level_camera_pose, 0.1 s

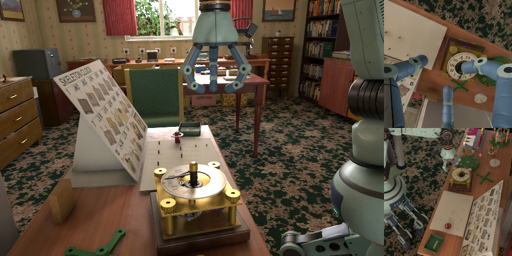R 44 113 554, 0 100 0, -3 0 -100, 56, tips 0 -45 145, 27 16 134, -27 16 134. Base. Camera 360, -1 33 94, 100 2 0
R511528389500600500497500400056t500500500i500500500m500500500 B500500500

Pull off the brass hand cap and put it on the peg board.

R508529381500600500502500400037t500512489i492495498m509495498
